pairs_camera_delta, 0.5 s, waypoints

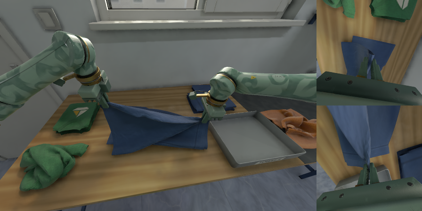R 214 65 498, -1 68 74, -1 -74 68, 5. L -213 -8 434, -1 62 79, -1 -79 62, 11. Base. Head 0 42. Camera 492, 0 -74 -67

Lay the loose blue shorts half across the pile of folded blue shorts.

R: position x=-7 y=-4 z=+25 rotation rx=-4.8 ry=-0.3 rz=-0.5 grip=-5 | L: position x=-7 y=-32 z=+60 rotation rx=-0.3 ry=-0.4 rz=+0.5 grip=-4
